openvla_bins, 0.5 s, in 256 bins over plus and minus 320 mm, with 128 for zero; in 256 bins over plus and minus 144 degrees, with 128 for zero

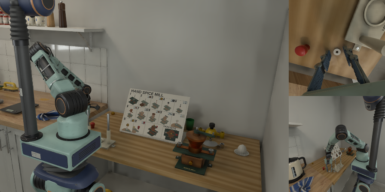R -375 226 1548, -3 96 29, 18 29 -94, 44. Base. Camera 706, 3 -96 -29

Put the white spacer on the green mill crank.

128 128 128 128 128 128 8 128 128 128
